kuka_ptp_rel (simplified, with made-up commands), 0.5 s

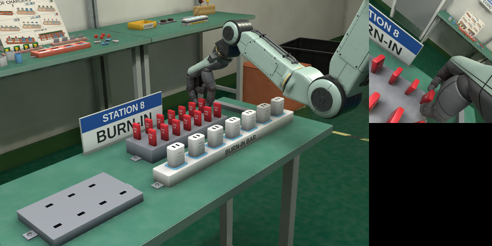R joints 27 18 97 5 -78 -7, 637 -239 73, 0 0 -100, 95 -32 0, 17, tips 20 30 149, 20 81 150, 8 52 89, -13 48 80. Torso joints 677. Camera 119 976 540, 40 -84 -38, -91 -42 -3

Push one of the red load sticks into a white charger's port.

PTP_REL {A1 0.00, A2 -0.06, A3 -0.01, A4 0.01, A5 0.08, A6 -0.01}
GRIP(9.7)
SET_thumb({thumb_x 0.2, thumb_y 6.1, thumb_z 0.0})
SET_index({index_x 0.2, index_y -4.6, index_z 0.0})
